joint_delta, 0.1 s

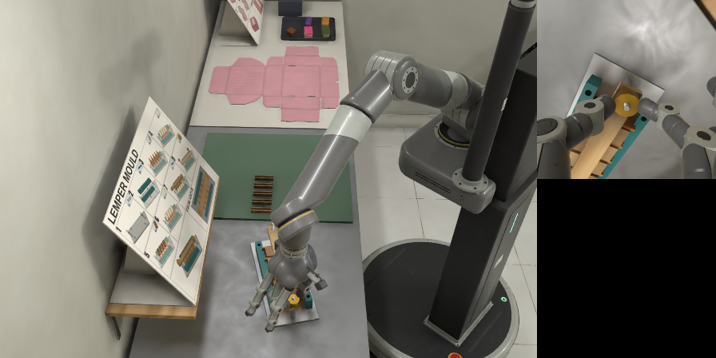R joints -77 51 17 73 -34 68 -4, 92 673 96, 0 0 -100, 15 99 0, 23, tips 0 -24 176, 30 94 176, 0 22 178, -30 108 170. Torso joints 709. Base. Camera -472 1307 1269, 52 -52 -68, -72 -70 -2

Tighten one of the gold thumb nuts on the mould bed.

R488499482500518496583485t500505498i500501500m500492497r500501499 B500500500
